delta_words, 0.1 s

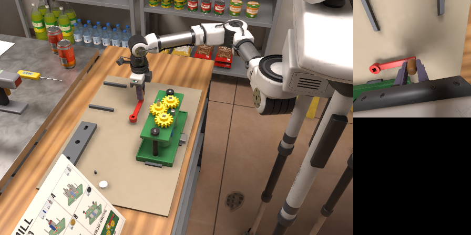R -120 875 1072, 0 100 0, 21 0 98, 23. Base. Camera 938, 2 68 73, 100 -3 0

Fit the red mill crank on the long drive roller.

R right 8 up 49 near 5 tipaway 0 close 22 B500500500
